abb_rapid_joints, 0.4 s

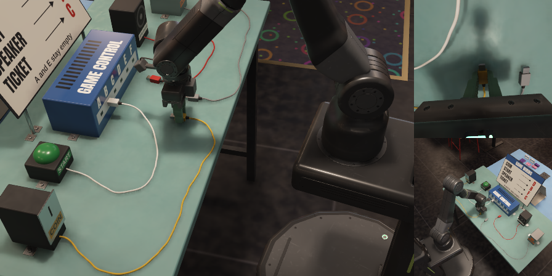R joints -20 38 102 0 41 8, 479 84 20, 0 0 -100, 21 -98 0, 17. Torso joints 448. Base. Camera -41 977 966, 32 -63 -71, -91 -40 -5
MoveAbsJ [-20.2,37.6,101.5,-0.1,40.8,8.1], vmax, fine, tool0;
g_MoveTo 16.8;
Set_torso [447.7];
Set_base [0.0,0.0,0.0];

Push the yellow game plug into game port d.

MoveAbsJ [-17.5,33.9,94.9,-0.1,51.2,6.4], vmax, fine, tool0;
g_MoveTo 0.3;
Set_base [0.1,0.0,0.0];
